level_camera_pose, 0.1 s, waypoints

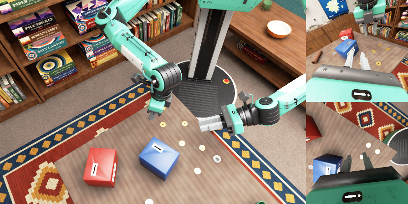R 1 713 441, -18 98 2, 22 2 98, 36. L 172 688 372, -95 31 -8, 6 41 91, 22. Camera 822, 0 83 56, 100 0 0
R500678360482598502522502598036 L543672343405531492506541591022

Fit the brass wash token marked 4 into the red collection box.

R499681367482598503514500599036 L539672343406531487504549587022
